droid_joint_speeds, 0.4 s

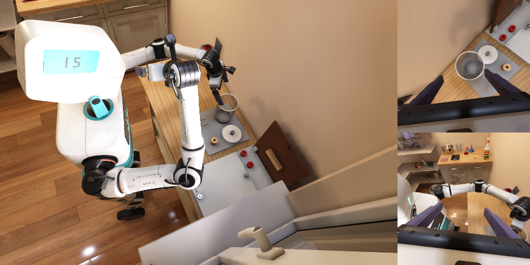R joints 108 11 -41 85 -57 95 5, 290 77 1395, -22 70 -68, 98 14 -17, 128. L joints 81 29 -60 84 -118 98 20, 620 174 1077, 40 -3 -92, -39 -91 -15, 128. Torso joints 400. Base. Camera 257 -476 2012, 18 42 -89, 97 -20 10

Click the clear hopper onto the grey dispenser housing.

[0.00, 0.00, 0.00, 0.00, 0.00, 0.00, 0.00, 0.00, -0.13, -0.19, 0.01, -0.20, -0.24, -0.26, 0.65, 0.00, 0.000, 0.000, 0.000, 0.000]
